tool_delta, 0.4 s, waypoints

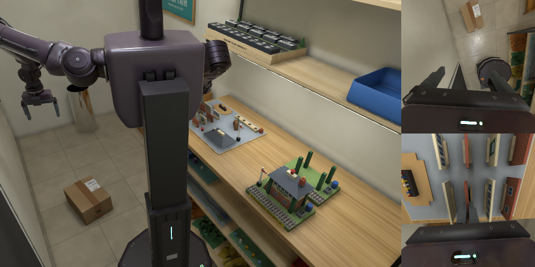R 40 878 1506, 0 100 0, -80 0 -60, 4. L -691 733 1091, 0 100 0, 95 0 31, 110. Base. Camera 941, 3 59 81, 100 -5 0

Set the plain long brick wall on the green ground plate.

R518473454503497467496 L500500500500500500500 B500500500
